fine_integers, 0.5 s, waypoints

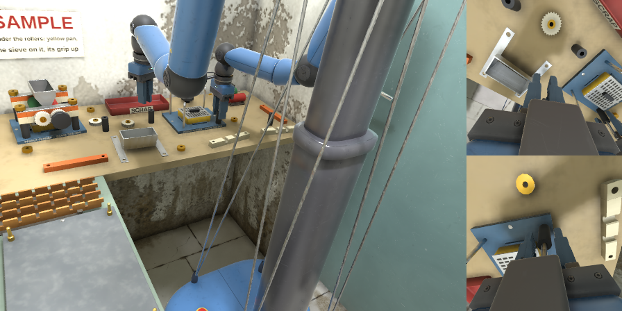R 465 -68 52, 0 0 -100, -100 0 0, 34. L 491 208 128, 0 0 -100, 46 -89 0, 15. Base. Camera -526 539 572, 70 -49 -51, -51 -85 12
46512,-6769,5169,-22240,22189,6,3423,49081,20847,12772,-30508,-7456,16,1487,0,0,0

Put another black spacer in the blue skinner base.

46313,-7517,13121,-22708,21706,-7,3423,55484,16847,9556,-30792,-6259,-4,4231,18,-12,-1
